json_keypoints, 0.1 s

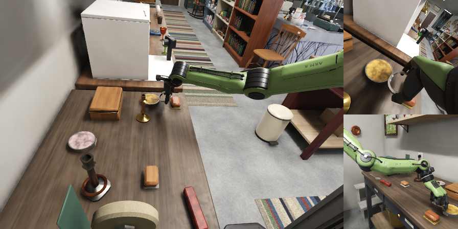R 504 -621 918, 9 -1 -100, 1 -100 1, 41, tips 15 8 125, 15 85 126, 6 44 63, -10 42 56. Camera 603 131 1442, -14 -75 -64, -99 10 10
{"arm": {"points": [494.0, -620.1, 1037.1, 504.3, -591.0, 917.2, 504.7, -651.8, 917.9], "thumb": [15.1, 8.5, 124.7], "index": [15.1, 84.6, 125.7], "middle": [6.3, 44.0, 63.5], "ring": [-9.9, 42.1, 55.9]}}

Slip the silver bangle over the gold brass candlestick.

{"arm": {"points": [506.8, -614.8, 1064.6, 533.1, -597.4, 946.6, 532.9, -643.5, 948.7], "thumb": [15.4, 17.0, 124.6], "index": [15.4, 77.9, 125.8], "middle": [6.3, 45.1, 62.8], "ring": [-9.9, 42.2, 55.8]}}
